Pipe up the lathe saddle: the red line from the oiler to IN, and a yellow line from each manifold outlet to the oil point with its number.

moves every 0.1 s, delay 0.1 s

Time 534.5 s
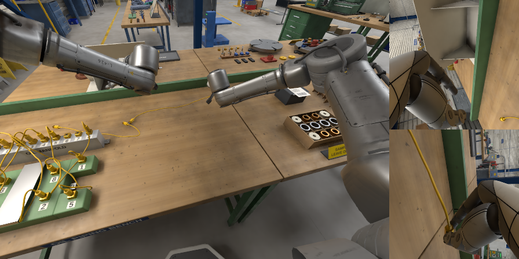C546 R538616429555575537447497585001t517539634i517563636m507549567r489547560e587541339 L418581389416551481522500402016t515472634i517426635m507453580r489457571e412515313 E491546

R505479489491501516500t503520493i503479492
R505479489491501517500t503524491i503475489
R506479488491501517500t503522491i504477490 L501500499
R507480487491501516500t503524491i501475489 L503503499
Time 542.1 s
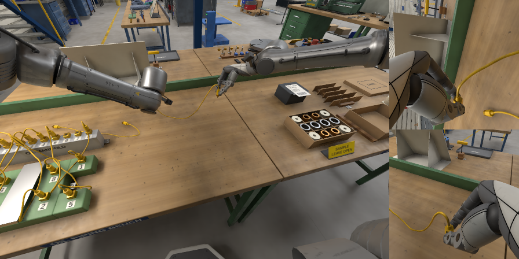C546 R528592394453586480462501592001t517538635i517563636m507549567r489547560e620524317 L436604387437577495510501400001t516462634i518439636m507451567r489453559e409526316 E491546

R467487494e481490511 L480456483501500481500t505462481
R467487494e481493512 L479457483502500481500t505462481
R468487494e482494511 L478457483502499481500t505463482
R468487494e481494511 L479458483501499481500t505463482
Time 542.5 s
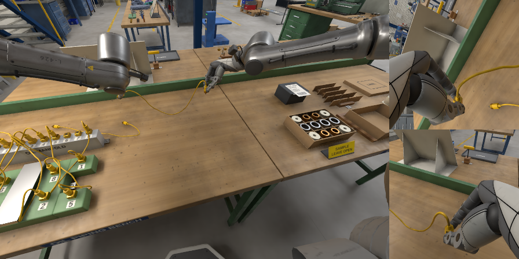C546 R514587392453586480462501592001t517538635i517563636m507549568r489547560e613519321 L429586380461592497510501400001t517462634i517438636m507451568r489453560e388516300 E491546

R469488494e481496511 L480459483501500482500t505463482
R471488494e482496510 L481460484501500483500t505463482
R470487494e481496510 L481460484501499482500t505463482
R470487495e479496510 L481460484502499482500t505463482
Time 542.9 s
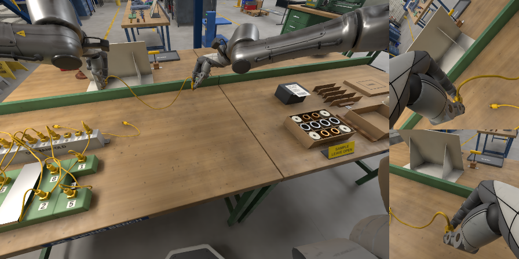C546 R501581390453586480462501592001t517538635i517563636m507549568r489547560e606517325 L422569373486599499510500401001t517462634i517439636m507451568r489453560e374511282 E491546

R472488495e480497509 L482463484502500483500t505463482
R475490495e482497508 L484468486501500485500t505463482
R483493496e486498506 L489476490501500490500t505463482
R490495498501501501500 L494484494500500494500t505465484i507535482
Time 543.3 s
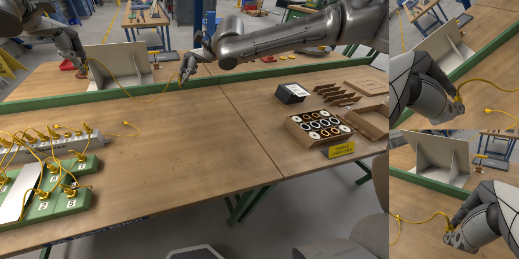C546 R489577388453586480462501592001t517538635i517563636m507549568r489547560e599514328 L415554368510599502511501401001t517462634i517439636m507451568r489453560e366509266 E491546

R496497499 L499492497500500497500t503473489i505528487m500500499r500500499
Lt502481493i503520492
Lt502482494
Lt502482494
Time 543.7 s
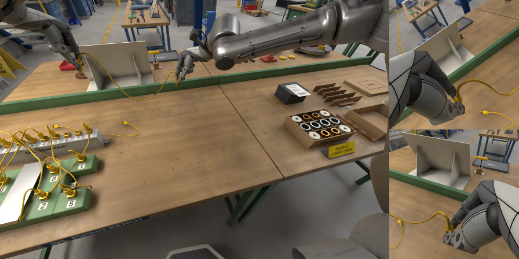C546 R487576388452586481462500593001t517538635i517563636m507549568r489547560e596514329 L414551367514599502511500401002t516462634i517438636m507451567r489453560e364509262 E491546

R501499498 Lt502481493i503519492
Lt502480493m500500501
R502500498 Lt502480493
R503500498 L502499499t502481494r500500501
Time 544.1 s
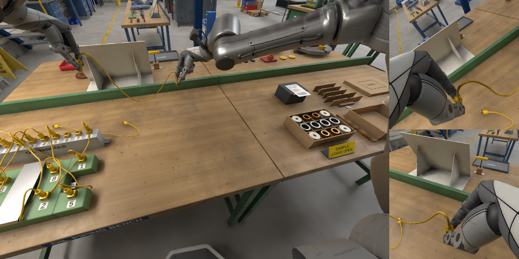C546 R487576388452586481462500593001t517538635i517563636m507549568r489547560e597514329 L414551367514599502511500401002t516462635i517438636m507451567r489453559e364509262 E491546

L503499499t502481494
L502499499t502481493
Lt502480493i503519493
Lt502480493
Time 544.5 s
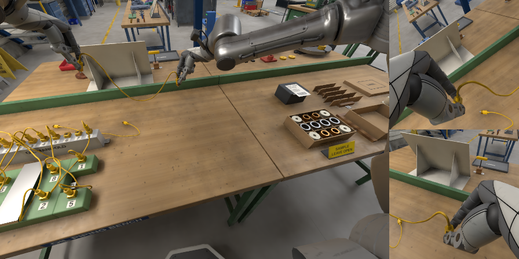C546 R488576388452586481462500593001t517538635i517563636m507549568r489547560e597514328 L415551367514599502511500401002t516463635i517438636m507451568r489453560e364509263 E491546

Lt502481493 B500502501
Lt502481493 B499509504
Lt502481493 B498520509
Lt502481494 B497532514
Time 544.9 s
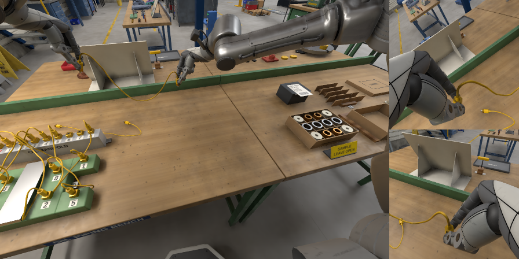C546 R487576388452586481462500593001t517538635i517563636m507549568r489547560e597514328 L414551367514599502511500401002t516462634i517438636m507451568r489453560e364509263 E491546

Lt502481494 B497542519
R495499497500500499500 Lt502481493 B496551523
Lt502481493 B495558526
Lt502481493 B494562528
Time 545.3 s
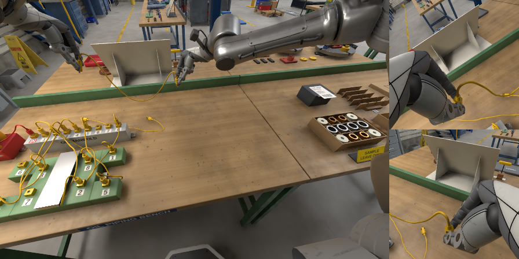C546 R487576387452586481462500593001t517538635i517563636m507549568r489547560e601514328 L414551366514599502511500401002t516462635i517438636m507451568r489453560e367509264 E491546

Lt502481493 B493563529
Lt502481493 B494562528
Lt502481493 B494560527
Lt502481493 B495554525
